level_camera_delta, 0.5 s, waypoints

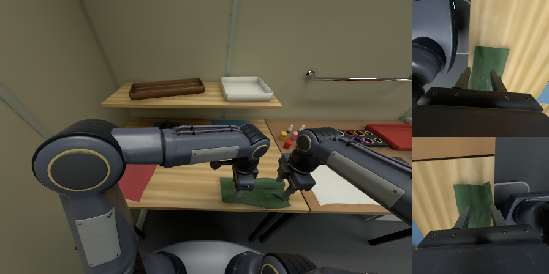R 275 459 244, 0 100 0, 1 0 -100, 46. L 110 459 243, 0 100 0, 0 0 100, 46. Base. Head 0 42. Camera 549, 0 67 74, 100 0 0

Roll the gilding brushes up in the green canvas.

R500533489500500499495 L500534490500500500497 B500500500 E500500
